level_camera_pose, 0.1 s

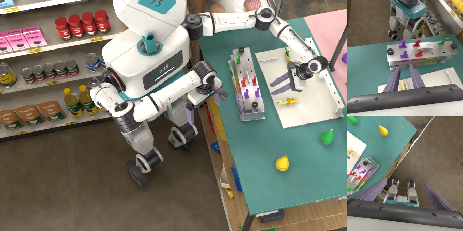R 42 1361 808, 0 100 0, -76 0 -64, 128. L 374 1572 1044, -55 83 11, -7 -18 98, 33. Base. Camera 1728, -5 86 50, 100 6 0
R511840452500600500424500436128 L593893511445583511493482598033 B500500500

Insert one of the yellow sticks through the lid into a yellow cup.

L600898510471592525490471595033
